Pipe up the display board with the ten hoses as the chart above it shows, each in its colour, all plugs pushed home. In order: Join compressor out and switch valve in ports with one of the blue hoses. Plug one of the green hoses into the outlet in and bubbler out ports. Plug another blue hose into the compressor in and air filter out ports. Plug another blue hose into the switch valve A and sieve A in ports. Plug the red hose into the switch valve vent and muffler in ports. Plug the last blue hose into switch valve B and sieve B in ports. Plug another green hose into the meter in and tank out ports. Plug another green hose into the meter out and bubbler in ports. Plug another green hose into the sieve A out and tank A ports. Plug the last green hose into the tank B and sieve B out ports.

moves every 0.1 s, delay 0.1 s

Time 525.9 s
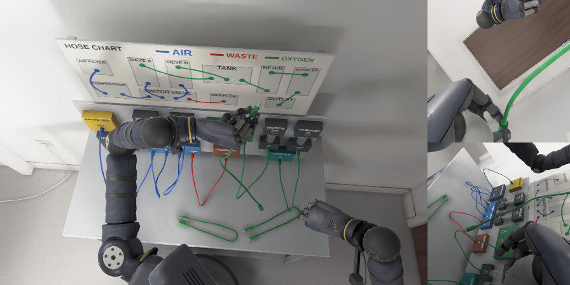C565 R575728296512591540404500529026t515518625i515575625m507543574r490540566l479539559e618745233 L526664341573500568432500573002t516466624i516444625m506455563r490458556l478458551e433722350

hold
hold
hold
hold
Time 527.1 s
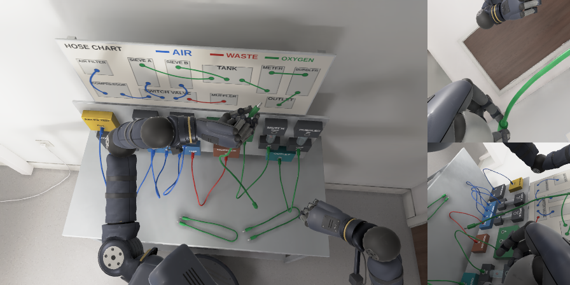C565 R575728296512591540404500529026t515518625i515575625m507543574r490540566l479539559e618745233 L526664341573500568432500573002t514466623i516444625m506455563r490457556l478458551e433722350

hold
hold
hold
hold
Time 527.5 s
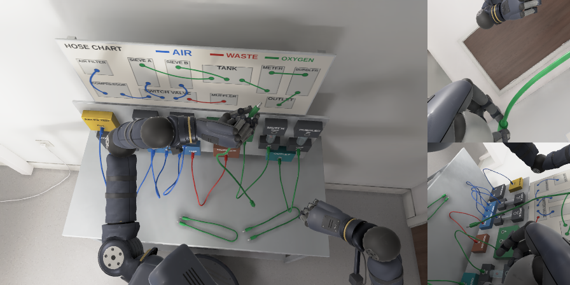C565 R575728296512591540404500529026t515518625i515575625m507543574r490540566l479539559e618745233 L526664341573500568432500573002t514466623i516444625m506455563r490457556l478458551e433722350

hold
hold
hold
hold
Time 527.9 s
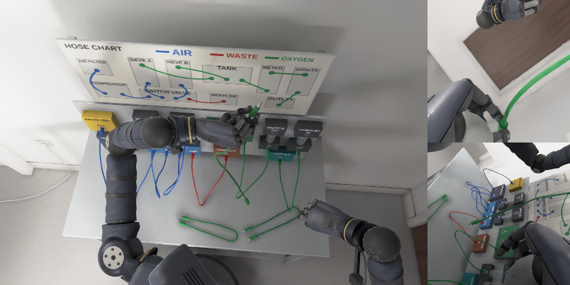C565 R575728296512591540404500529026t515518625i515575625m507543574r490540566l479539559e618745233 L526664341573500568432500573002t514466623i516444625m506455563r490457556l478458551e433722350

Lt505472487
hold
hold
hold
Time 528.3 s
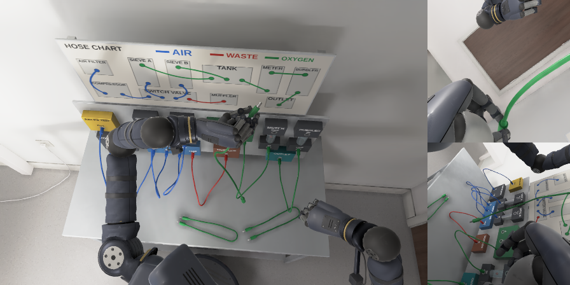C565 R575728296512591540404500529026t515518625i515575625m507543574r490540566l479539559e618745233 L526664341573500568432500573002t515466623i516444625m506455563r490457556l478458551e433722350

hold
hold
hold
hold
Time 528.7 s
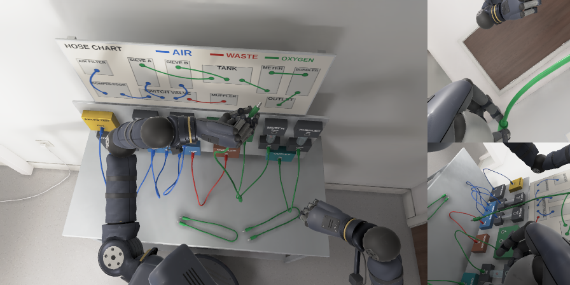C565 R575728296512591540404500529026t515518625i515575625m507543574r490540566l479539559e618745233 L526664341573500568432500573002t515466623i516444625m506455563r490457556l478458551e433722350

hold
hold
hold
hold
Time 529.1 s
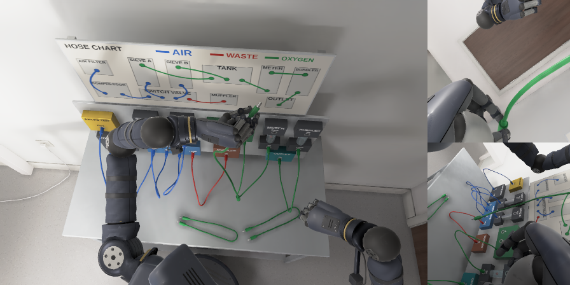C565 R575728296512591540404500529026t515518625i515575625m507543574r490540566l479539559e618745233 L526664341573500568432500573002t515466623i516444625m506455563r490457556l478458551e433722350

hold
hold
hold
hold
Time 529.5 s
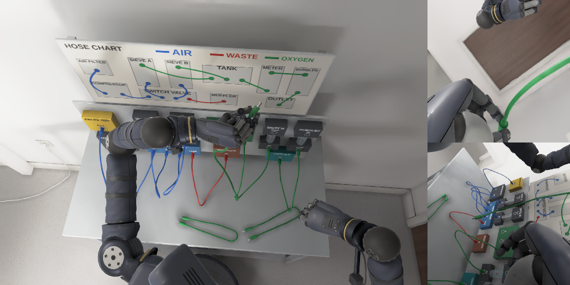C565 R575728296512591540404500529026t515518625i515575625m507543574r490540566l479539559e618745233 L526664341573500568432500573002t515466623i516444625m506455563r490457556l478458551e433722350

hold
hold
hold
hold
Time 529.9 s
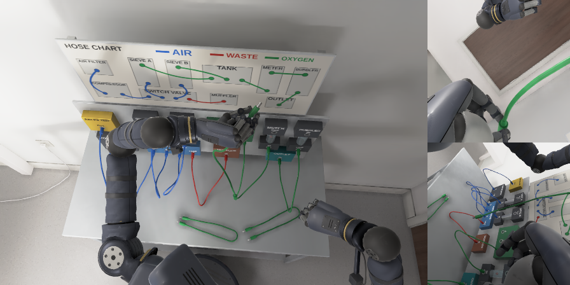C565 R575728296512591540404500529026t515518625i515575625m507543574r490540566l479539559e618745233 L526664341573500568432500573002t515466623i516444625m506455563r490457556l478458551e433722350

hold
hold
hold
hold
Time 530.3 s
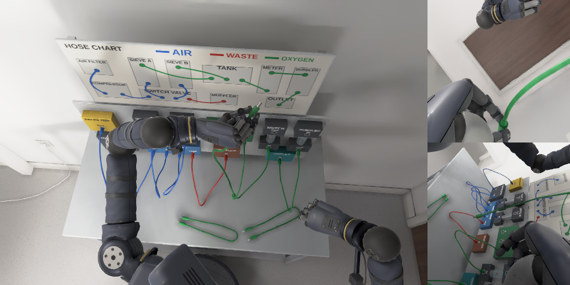C565 R575728296512591540404500529026t515518625i515575625m507543574r490540566l479539559e618745233 L526664341573500568432500573002t515466623i516444625m506455563r490457556l478458551e433722350

hold
hold
hold
hold
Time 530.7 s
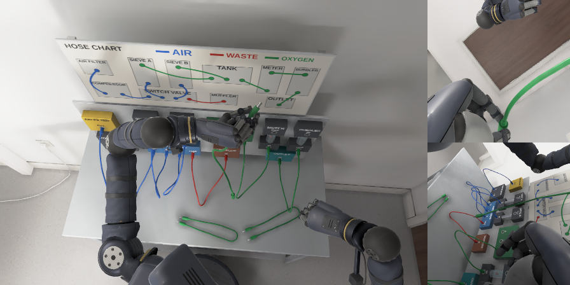C565 R575728296512591540404500529026t515518625i515575625m507543574r490540566l479539559e618745233 L526664341573500568432500573002t515466623i516444625m506455563r490457556l478458551e433722350

hold
hold
hold
hold
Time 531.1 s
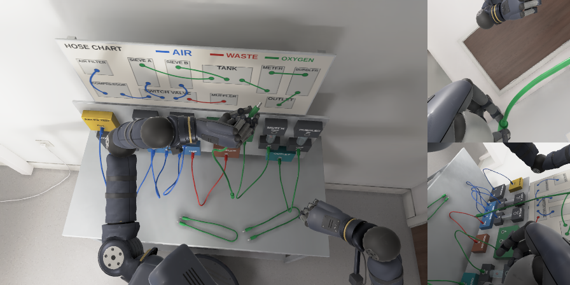C565 R575728296512591540404500529026t515518625i515575625m507543574r490540566l479539559e618745233 L526664341573500568432500573002t515466623i516444625m506455563r490457556l478458551e433722350

hold
hold
hold
hold
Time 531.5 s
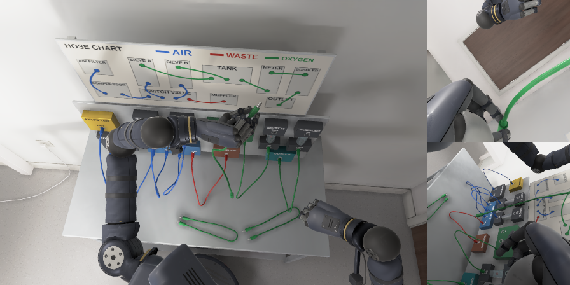C565 R575728296512591540404500529026t515518625i515575625m507543574r490540566l479539559e618745233 L526664341573500568432500573002t515466623i516444625m506455563r490457556l478458551e433722350

hold
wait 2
Lt505471487i505527486
hold
hold
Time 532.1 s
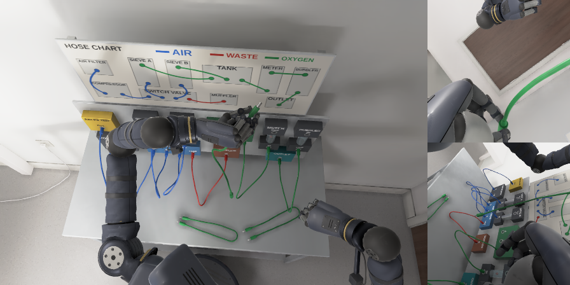C565 R575728296512591540404500529026t515518625i515575625m507543574r490540566l479539559e618745233 L526664341573500568432500573002t515466623i517444625m506455563r490457556l478458551e433722350

hold
hold
hold
hold
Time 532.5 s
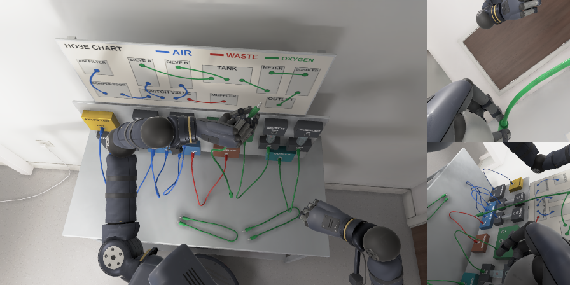C565 R575728296512591540404500529026t515518625i515575625m507543574r490540566l479539559e618745233 L526664341573500568432500573002t515466623i517444625m506455563r490457556l478458551e433722350

hold
R495504503497502500500t500501500
R489509508493503501500t501509499i501492499r500500499
R481515516488505502500t500503500i500497500r501500500
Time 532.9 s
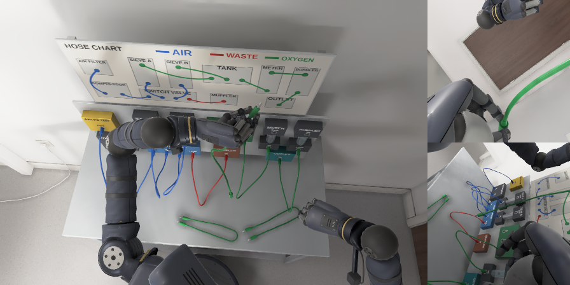C565 R573729297512593536405501531023t515521625i515573625m507543574r490540566l479539559e618744235 L526663341573500568432500573002t515466623i517444625m506455563r490457556l478458551e433722350

R475521523483508502500t500510498i501491498m500500499r500500499l500500499
R468528530479511503500t499498500i499502500m500500501r500500501l501500500 Lt506472487
R464533533476513505500
R463535534475514507500l500500501
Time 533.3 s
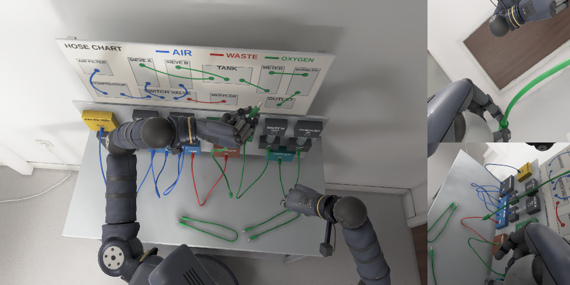C565 R562739306511599509409507542017t515525624i515569625m507543574r490540566l479539559e615743247 L526664341573500568432500573002t516466623i517444625m506455563r490457556l478458551e433722350

R463535533476515508500
R464536533476515509500e481511536
R465537533477516510500e481513531
R465537532478516511500
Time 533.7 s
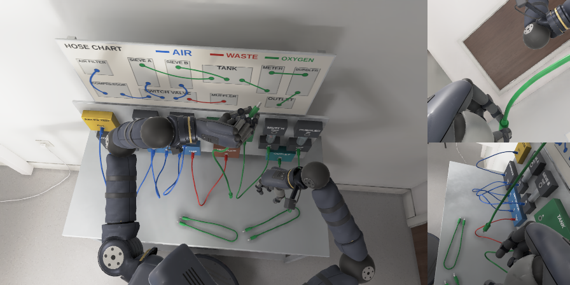C565 R544757320495594467421516559021t515522624i515572625m507543575r490540567l478539560e605748268 L526663341573500568432500573002t517466623i517444625m506455563r490457556l478458551e433722350

R466536530479516512500
R468532524482515511500
R472528516486512509500
R476521505491508506500
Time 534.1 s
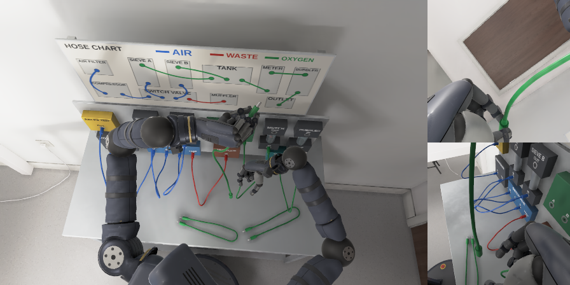C565 R530769329474581447430523568021t515522624i515572625m507543575r490540567l478539560e598755276 L526664342573500568432500573002t517466623i517444625m506455563r490457556l478458551e433722350

R480515496495505504500
R484510491
R488507490500501501500
R492504492
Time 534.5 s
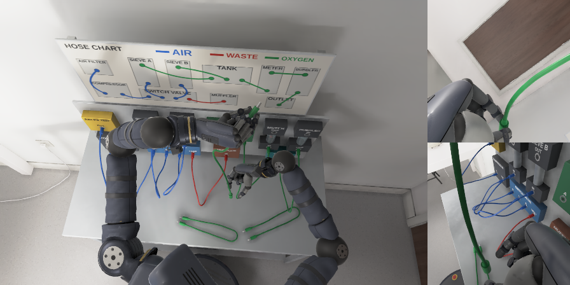C565 R521775327467575443433524571021t515522624i515572625m507543575r490540567l478539560e596762277 L526663341573500568432500573002t517466623i517444625m506455563r490457556l478458551e433722350

R495503495
R497501497
Lt503472488
hold
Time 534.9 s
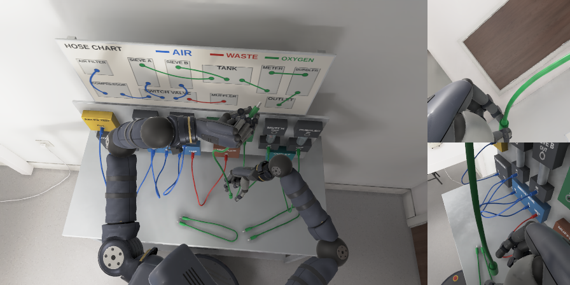C565 R520776326467575443433524571021t515522624i515572625m507543575r490540567l478539560e596763276 L526664341573500568432500573002t517466623i517444625m506455563r490457556l478458551e433722350

hold
hold
hold
hold
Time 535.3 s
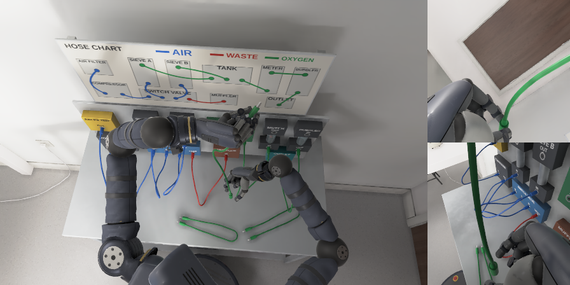C565 R520776326467575443433524571021t515522624i515572625m507543575r490540567l478539560e596763276 L526664341573500568432500573002t517466623i517444625m506455563r490457556l478458551e433722350

R500500500
hold
Rt500503500i500499500
R499502499503500503500t500505500i500496500
R499503498507501507500t500505500
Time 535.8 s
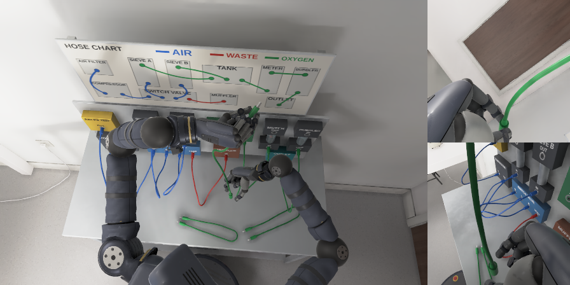C565 R519776326466576445433522571018t515524624i515571625m507543575r490540567l478539560e597764275 L526664341573500568432500573002t517466623i517444625m506455563r490457556l478458551e433722350

R499503498506501506500t500504500i500496500
R500501499503500503500t500504500i500496500
Rt500504500i500496500
Rt500504500i500496500
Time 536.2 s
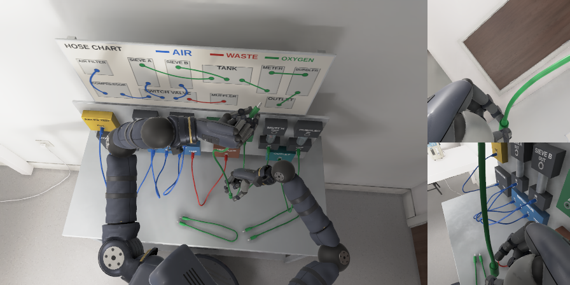C565 R519777325461577449432513572010t515529624i515566625m507543575r490540567l478539560e598767273 L526663341573500568432500573002t517466623i517444625m506455563r490457556l478458551e433722350

Rt500504500i500496500
Rt500504500i500496500
Rt500504500i500496500
Rt500504500i500496500
